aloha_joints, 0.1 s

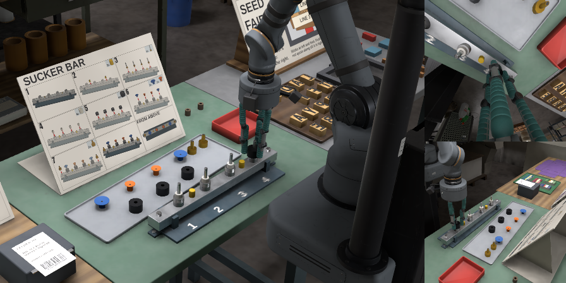R joints 55 -49 28 128 -7 28 -92, 439 -159 83, 0 0 -100, 98 -20 0, 32. Torso joints 823. Camera -469 1064 1046, 55 -64 -53, -74 -67 5
[0.962, -0.857, 0.487, 2.241, -0.121, 0.481, -1.600, 0.25, 0.823]

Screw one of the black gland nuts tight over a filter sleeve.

[0.921, -0.798, 0.477, 2.265, -0.114, 0.464, -1.136, 0.17, 0.823]
